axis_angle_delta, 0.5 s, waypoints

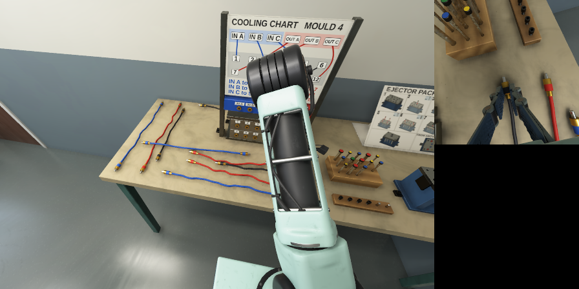R 510 -148 27, 0 -42 -91, -100 0 0, 15. Base. Head 10 47. Camera -1 149 695, 67 12 -73, 18 -98 0

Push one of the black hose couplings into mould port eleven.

position: 1.1 2.1 5.1; rotation: 0.02 0.00 1.00 14.9; gripper: 0.1
